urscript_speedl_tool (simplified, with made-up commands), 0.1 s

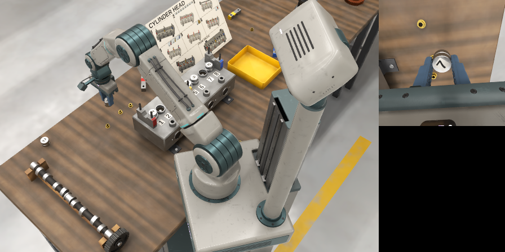R -329 1222 1062, 0 100 0, -76 0 65, 30. Base. Camera 1312, 0 80 61, 100 0 0

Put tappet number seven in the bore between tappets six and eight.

speedl(in_tool([-0.208, -0.073, -0.065, 0.00, 0.00, 0.00]), a=5)
rq_move(208)
set_base([0.000, 0.000, 0.00])
